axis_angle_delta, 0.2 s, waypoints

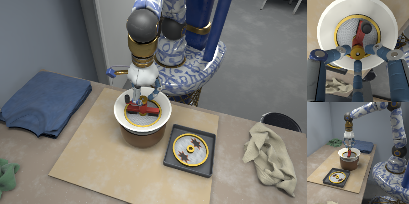R 445 136 1010, 0 -1 -100, -96 -28 0, 32, tips 0 -24 146, 21 12 146, -20 12 146. Base. Camera 789 416 1507, -53 -37 -76, -60 80 4

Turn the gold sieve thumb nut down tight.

position: 0.0 0.0 -0.4; gripper: 2.6; thumb: 0.0 0.4 0.0; index: -0.2 -0.1 0.0; middle: 0.3 -0.1 0.0
base: 0.0 0.0 0.0
